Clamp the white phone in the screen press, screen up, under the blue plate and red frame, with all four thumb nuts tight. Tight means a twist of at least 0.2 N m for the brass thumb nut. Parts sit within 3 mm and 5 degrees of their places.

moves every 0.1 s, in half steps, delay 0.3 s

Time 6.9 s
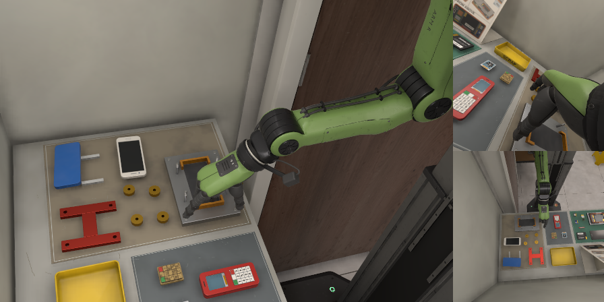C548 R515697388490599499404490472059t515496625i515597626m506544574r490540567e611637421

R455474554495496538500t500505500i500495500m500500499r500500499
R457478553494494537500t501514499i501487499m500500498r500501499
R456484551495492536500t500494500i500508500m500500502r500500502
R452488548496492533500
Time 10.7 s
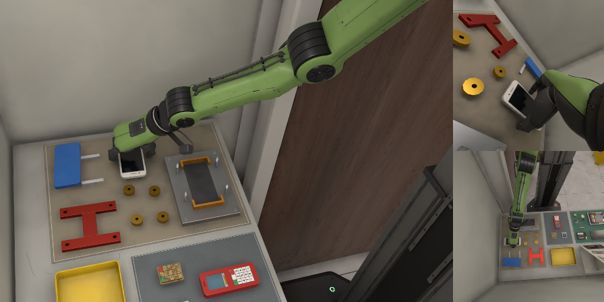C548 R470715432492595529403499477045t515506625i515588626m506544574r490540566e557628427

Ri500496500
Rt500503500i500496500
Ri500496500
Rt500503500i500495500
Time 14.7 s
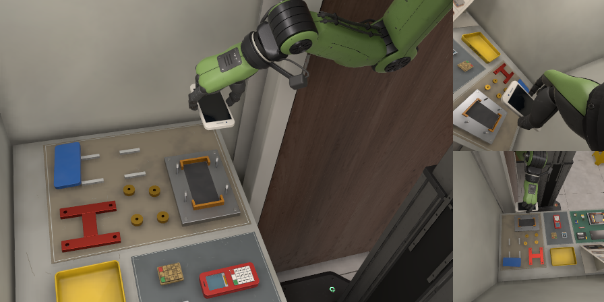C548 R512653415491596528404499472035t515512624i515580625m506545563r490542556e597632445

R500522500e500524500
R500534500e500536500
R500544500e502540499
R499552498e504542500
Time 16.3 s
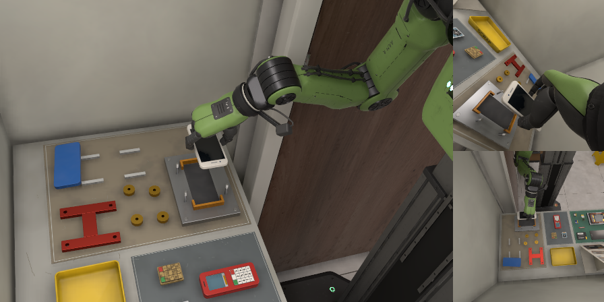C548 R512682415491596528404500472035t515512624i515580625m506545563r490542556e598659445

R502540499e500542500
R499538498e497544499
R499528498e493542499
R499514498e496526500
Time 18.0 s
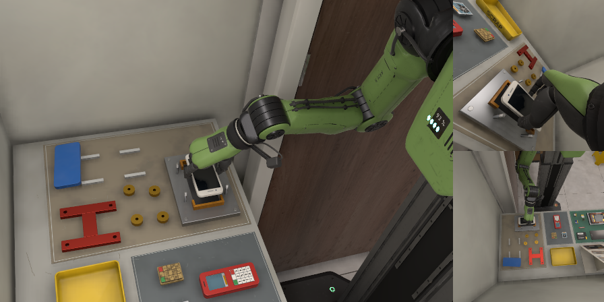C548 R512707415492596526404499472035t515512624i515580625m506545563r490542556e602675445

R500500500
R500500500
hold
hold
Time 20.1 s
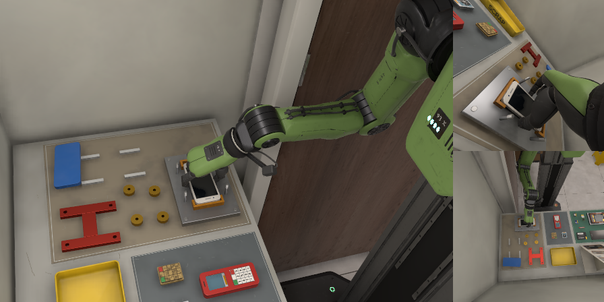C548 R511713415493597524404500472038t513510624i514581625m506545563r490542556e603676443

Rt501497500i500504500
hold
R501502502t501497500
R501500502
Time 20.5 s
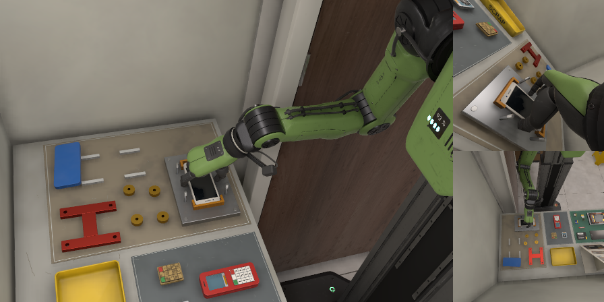C548 R511713415493597524404499472042t513507624i514585625m506545563r490542556e603676443

R501490502
R500476500503500501500t502502500m500499511r500498510
R493454499504500500500t501505500i501495500r500498509
R484440499507502501500t501508500i501492500m500500506r500499506
R461438502507502501500t501504500i501495500m500500501
R438450506509504500500t500499500i500503500m500500501r500500501
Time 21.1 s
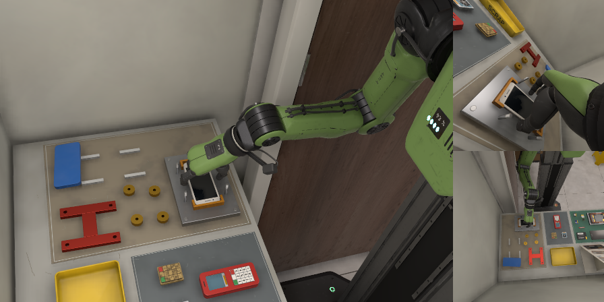C548 R511710415493597525404500472044t515506624i514586625m506544569r490541562e601676444

R417472508509504500500t500495500i500508500
R404490510509502500500
R399498512506502499500t500497500i500504500m500500501
R399498512504502500500
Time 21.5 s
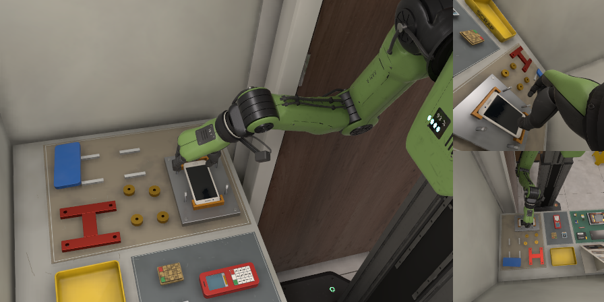C548 R504699416493595529404501474037t515510624i515581625m506544573r490540565e591676442

R399498512503502501500
R399500512503502501500
R397500513503502501500
R397500513500502500500
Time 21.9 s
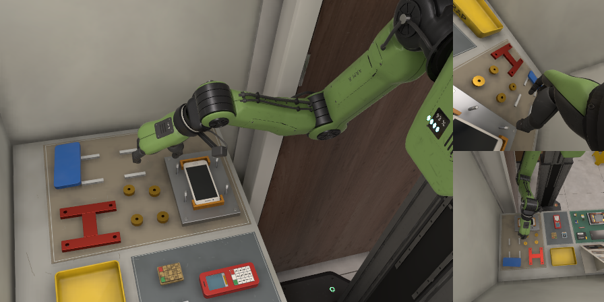C548 R483698418494594534403503475045t515506624i515588625m506544574r490540566e572675436

R397500513500502500500
R401500511500502500500
R408504512497502499500
R419510511497504499500
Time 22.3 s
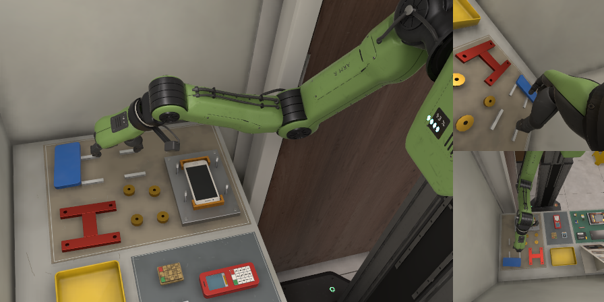C548 R459698421496593536403504478045t515506624i515588625m506544574r490540566e550667428

R437526509496502500500
R455538504
R470544503496500502500
R481540503496502502500
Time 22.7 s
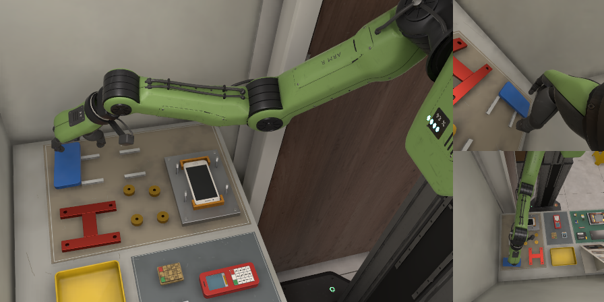C548 R442699423498594534402506479045t515506624i515588625m506544574r490540566e538658424

R492526502
R497510499
R500502500500500500500
hold
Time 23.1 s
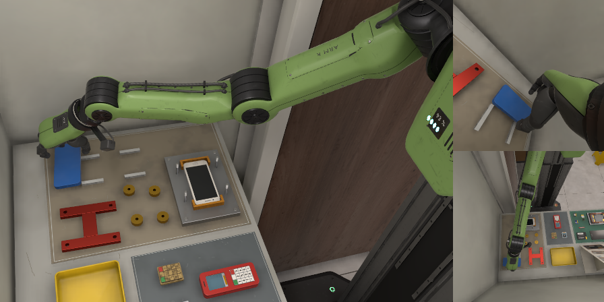C548 R435707424498595532402505480045t515506624i515588625m506544574r490540566e531651420

hold
hold
R500518500
R500536500498500501500
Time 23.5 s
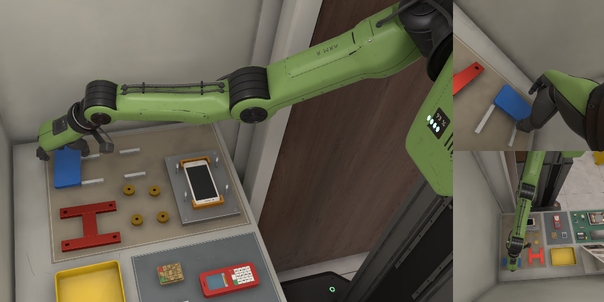C548 R434708424498595531402505480045t515506624i515588625m506544574r490540566e531650420

R499542498497500499500
R499534498
R500520500
R500512500
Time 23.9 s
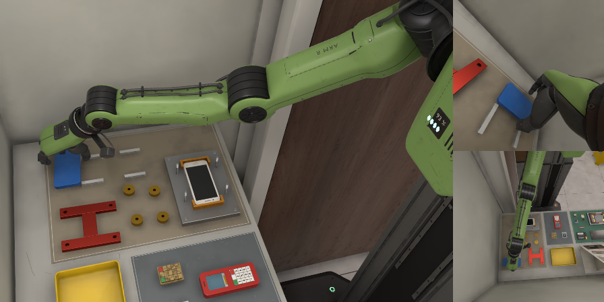C548 R435713424498595531402505480045t515506624i515588625m506544574r490540566e530650419

hold
hold
hold
hold
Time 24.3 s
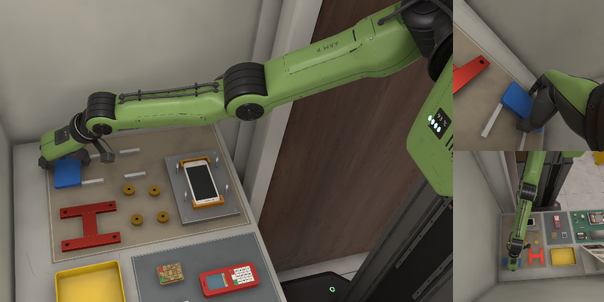C548 R434716423498595530402504480045t515506624i515587625m506544574r490540566e528647418

R504506503t500503500i501499500
R504504503t500505500i501495500m500500499
Rt500510500i501489500m500500497r500500498
Rt500515499i501482499r500500497
Rt501517498i502480498m500500497r500500497
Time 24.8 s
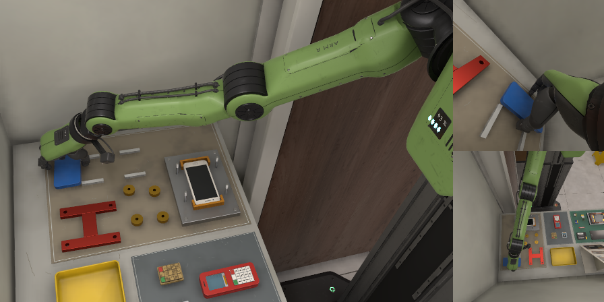C548 R434716423497595530402504480043t515507624i515586625m506544574r490540566e528647418

Rt501516498i502481498m500500497r500500497
Rt501516498i502481498m500500497r500500497
Rm500500497r500500497
Rm500500497r500501497
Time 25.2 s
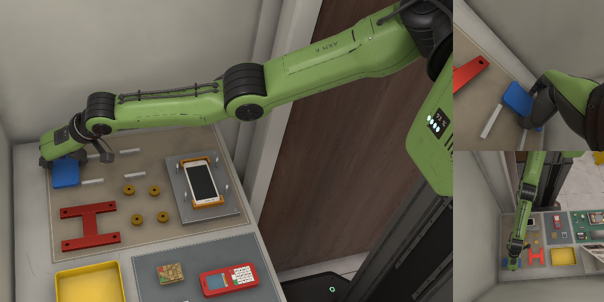C548 R434716423498595530402504480034t515513624i515581625m506544571r490540563e528647418

Rm500500497r500501497
hold
R504502503m500500497r500501498
R505498502
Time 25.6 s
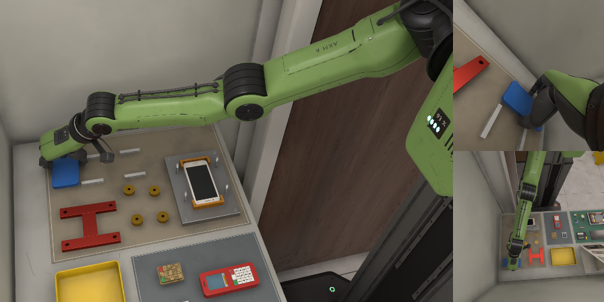C548 R434716423498595530402504480034t515513624i515581625m506544567r490541559e528647418

R503494501
R500488500i502481497m500501499r500501499
R500482500
R502476499503500501500
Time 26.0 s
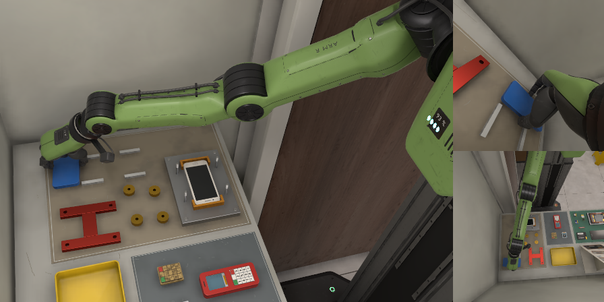C548 R434716424498595530402505480034t515513625i515581625m506544564r490542556e529648419

R506456499
R513434498504498503500
R533428495506498504500t501518498i502483498
R556438492506496504500
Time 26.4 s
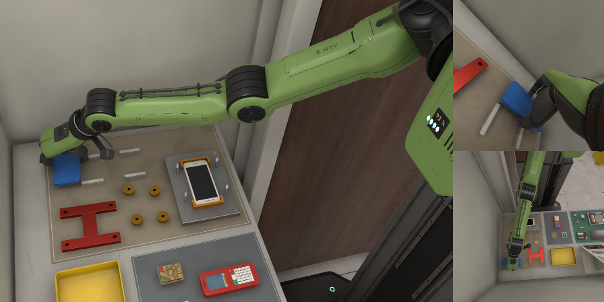C548 R434713424498595531402505480035t515512624i515580625m506545563r490543556e530649419

R582462490504496504500
R599486489
R610500488501498502500
R610500488501498502500
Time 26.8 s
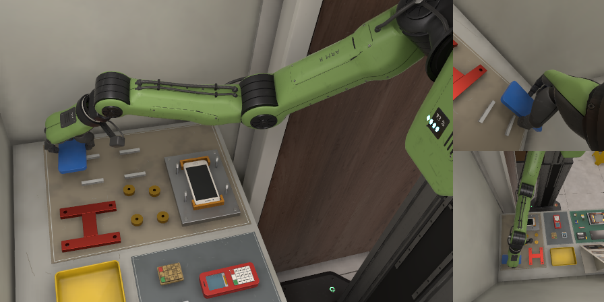C548 R441699423495594534402503478035t515512625i515580625m506545563r490543556e538658424

R609502486499496503500
R609502486
R607502487496498502500
R607502487496498500500
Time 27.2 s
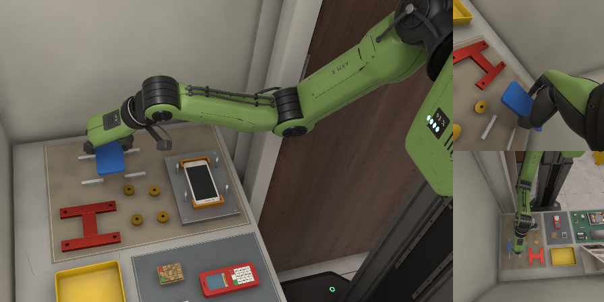C548 R465697420491593535403500476035t515512625i516580625m506545563r490543555e562672433

R607502487494498501500
R605502486493498499500
R592508488493498499500
R573514490493498499500
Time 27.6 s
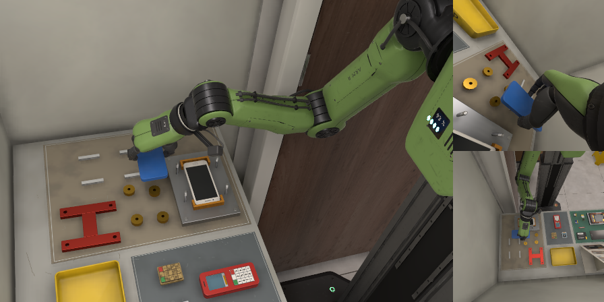C548 R485697418489594533403498474035t515512625i516580625m506545563r490543555e576675438

R555526493493498499500
R542536495493498499500
R529540495493498499500
R518536496
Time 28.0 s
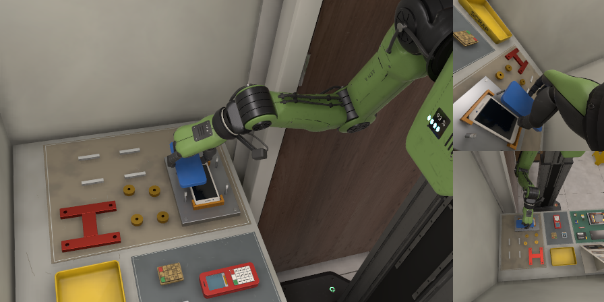C548 R504698416488595528404496473035t515512625i516580625m506545563r490543556e593676444

R508524498497500499500
R504514500
hold
hold
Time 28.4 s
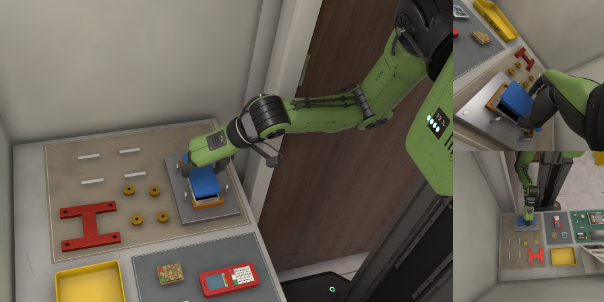C548 R511707415488597524404495472035t515512625i516580625m506545563r490543556e603675446

hold
R499506498498500501500
R499514498
R500518500498500501500
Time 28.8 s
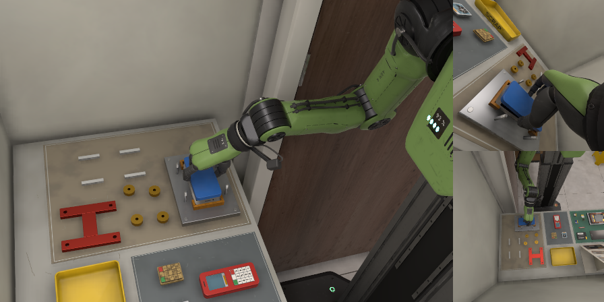C548 R511708415489597523404496472035t515512625i516580625m506545563r490543555e603675446

R500516500498500501500
R503510501
R502504499
hold
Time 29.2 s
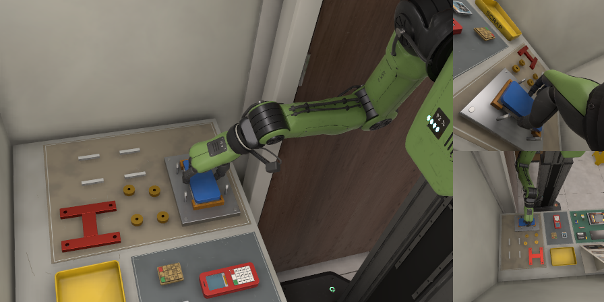C548 R511710415488597522404495472035t515512625i516580625m506545563r490543555e604675446

R500502500
Rt501513498i500487498
Rt500505500i500496500
Rt500499500i500501500
Rt500498500i501502500
Rt500497500i501503500
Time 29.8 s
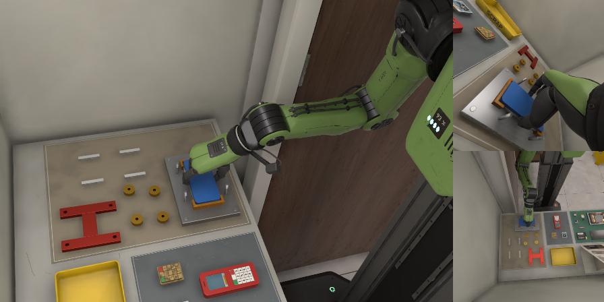C548 R511711415488597521404494472036t515512624i515580625m506545563r490543556e605675446

Rt500496500i500504500
Rt500497500i500503500m500500501
Rt500499500m500499505r500498505
Rm500498507r500497506
R500498500m500499507r500498508
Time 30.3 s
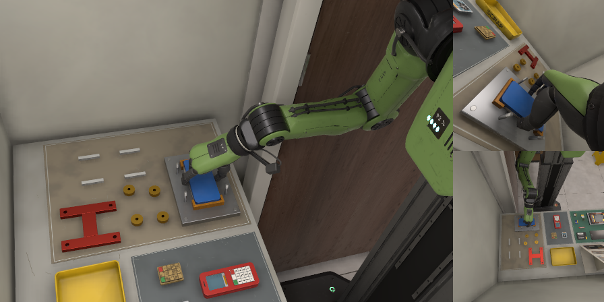C548 R511711415488597521404495472042t515508625i515585625m506545563r490543555e605675446

R500496500m500500506
R500486500r500500504
R499474498503500501500
R493456495504500500500m500500501
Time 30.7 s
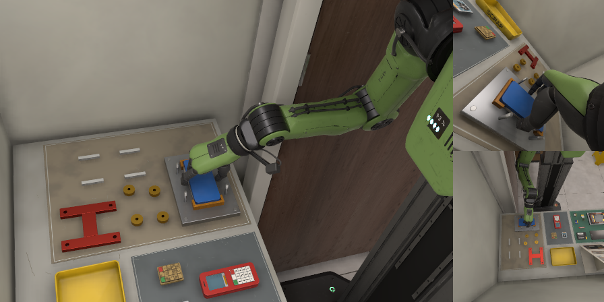C548 R511711415488597521404494472042t515507625i515586625m506543571r490540563e605675446

R482444491t500503500i500496500m500500501
R460448478502502499500t500511500i500488500
R439462468
R421478459496500497500t500509500i500495500
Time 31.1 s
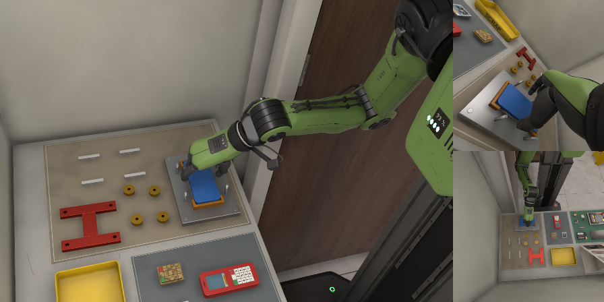C548 R510704415488596523404495472042t515507625i515586625m506543574r490540566e601675445

R413492456494500496500t500502500i500498500
R411498455494502496500t500502500
R412498457492502497500t500504499i500492499m500500499
R412498457492500497500t500501500i500499500m500500501
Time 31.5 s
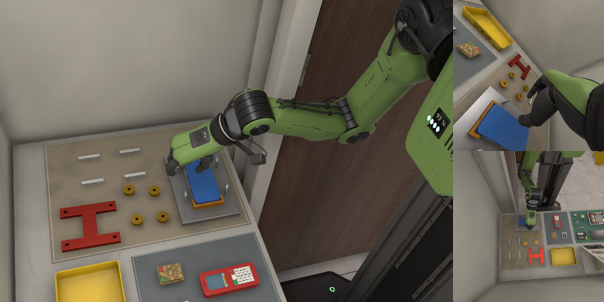C548 R499698409489597523404496473026t515518625i515575625m506543574r490540566e589678436

R412500454492500497500m500500501
R412500454492500497500
R413500456492500497500
R422504460493500499500
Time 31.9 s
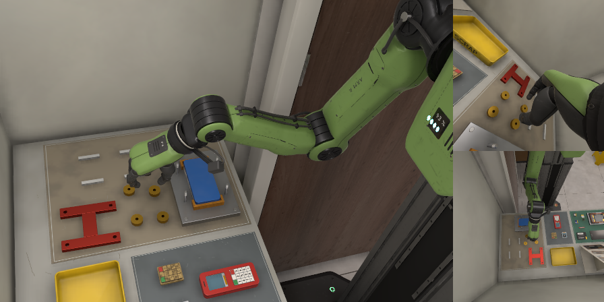C548 R478698398493598517404497474022t515521624i516572625m506543574r490540566e567676419

R435512468493502499500
R452528475
R464540482496500500500
R477546489
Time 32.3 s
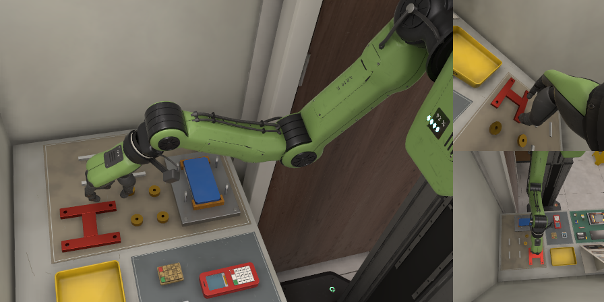C548 R463698390495599513403498474023t515520625i516573625m506543575r490540566e555671412

R486540494
R494524496498500501500
hold
R500502500
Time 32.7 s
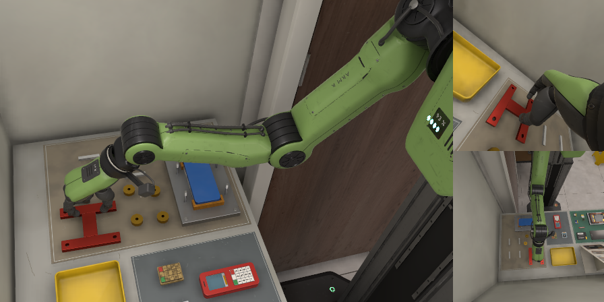C548 R455705385496599510403499474023t515520625i516573625m506543575r490540566e549667408

hold
hold
hold
R500518500
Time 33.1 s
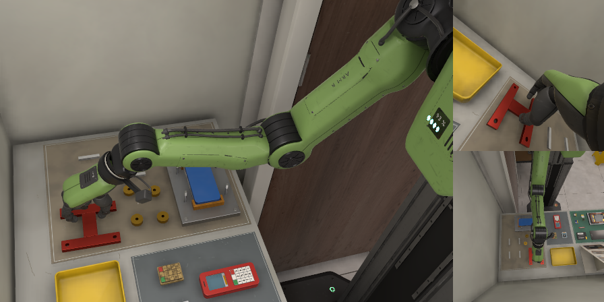C548 R454709385496599509403498475023t515520625i516573625m506543575r490540566e549667408

R500536500
R502542499
R500534500
R500522500
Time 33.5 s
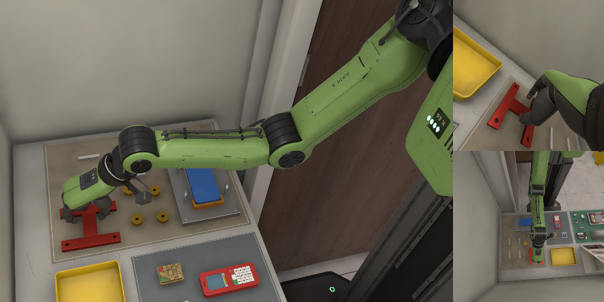C548 R454711385496599509403498474023t515520625i516573625m506543575r490540566e549667408

R500512500
hold
Rt500505500i499496500
R501514502t500506500i499495500
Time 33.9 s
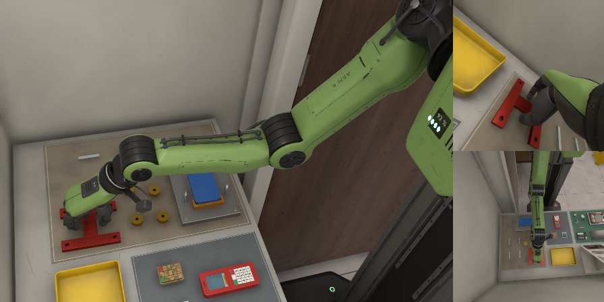C548 R454716385495599509403498474024t515519625i516573625m506543575r490540566e549667407

Ri500495500
Rt501506500i500494500
Rt501507500i500494500
Ri500494500
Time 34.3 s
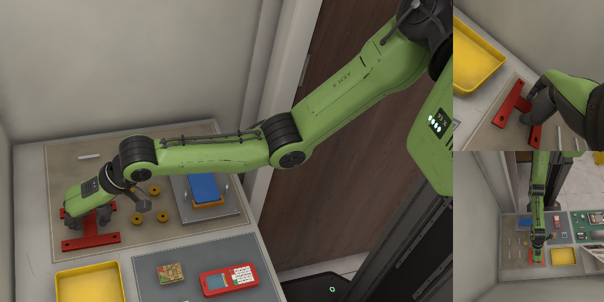C548 R454716385496599509403498474021t514520625i515569626m506543575r490540566e549667407

R501514502t501508499i500499499
Rt501509499
Rt501509499i500501500
Ri500501500
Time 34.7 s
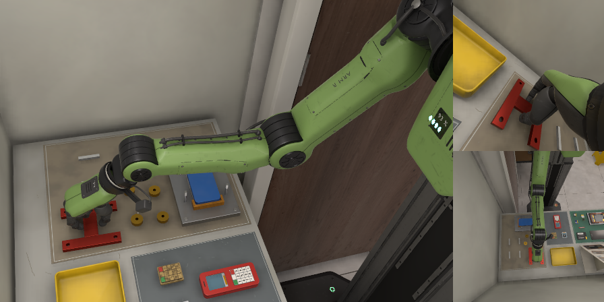C548 R454716385496600509403499474019t514520625i515564626m506543575r490540566e549667407

Rt501509499i500501500m500500499
hold
Rt501509499
Rt501509499
Ri500501500
Rt501509499
hold
Rt501504499
Rt501509498i500496499
Rt502515497i501490498m500500497r500500497
Rt503522495i502486496
Rt503521495i502487496m500500497r500500497
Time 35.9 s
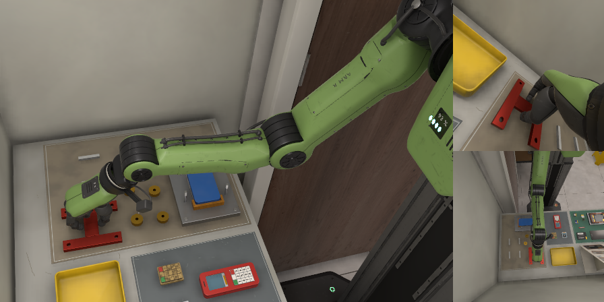C548 R454716385496600509403499474016t514523625i516565625m506544574r490540566e549667407

Ri502487496m500500497r500500497
Rt503521495m500500497
Rm500500497r500500497
Ri502486496m500500497r500501497
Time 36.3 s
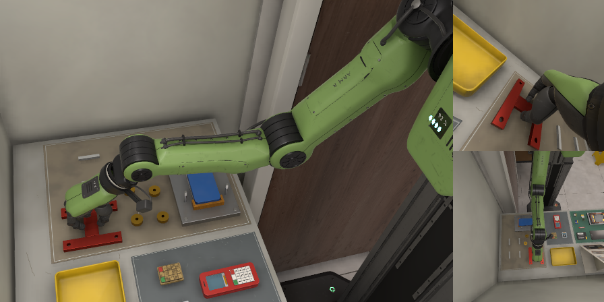C548 R454716385496600509403499474013t514525625i516563625m506544571r490540562e549667407

hold
Rm500500497r500501498
R498508501
R498504501
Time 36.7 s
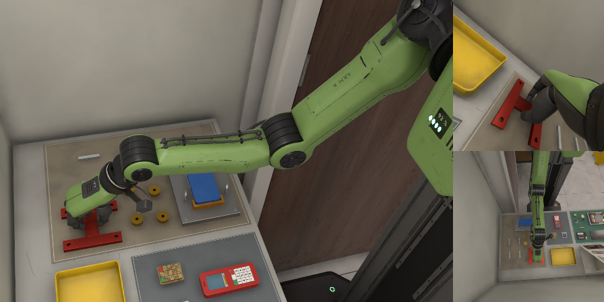C548 R454716385496600509403499474013t514525625i516563625m506544567r490541559e549667407

R498500501m500501498r500501499
R500494500
R500482500
R500472500
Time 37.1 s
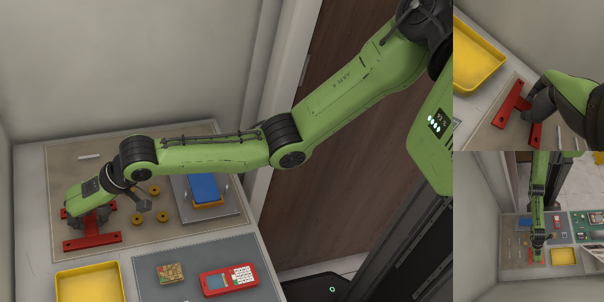C548 R454716385496600509403499474013t514526625i516563625m506544564r490542557e549667407

R500462500
R500454500
R500448500
R500448500
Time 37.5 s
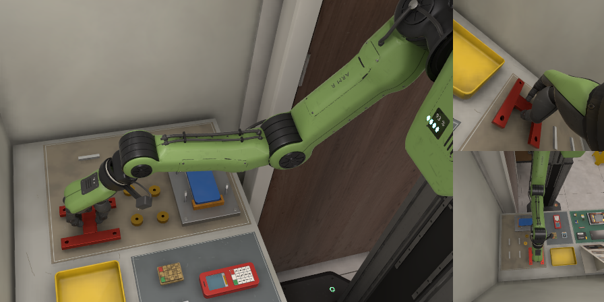C548 R454712385496599509403498474012t514527625i516564626m506545563r490543556e549668408

R500456500502500499500t503518495i502484494r500501499
R500464500
R500480500
hold
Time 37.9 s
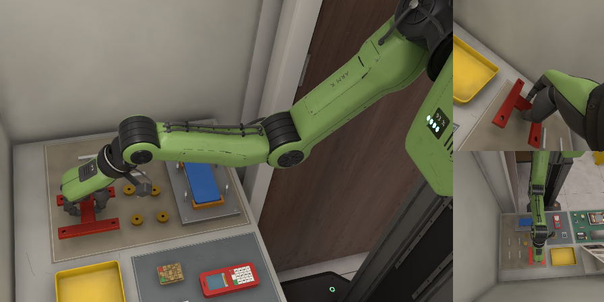C548 R454702385495599510403498475012t514527625i516564626m506545563r490543556e549667408

R500498500
hold
B499500500
B491500493
Rt501518495 B477500480
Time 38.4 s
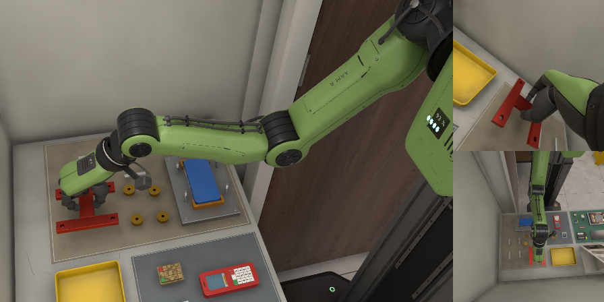C548 R454699385496599510403499475012t515527625i516564625m506545563r490543555e547666408

R505496502 B461501462
R510492506 B450503448
B446504445
R504496503 B449504449
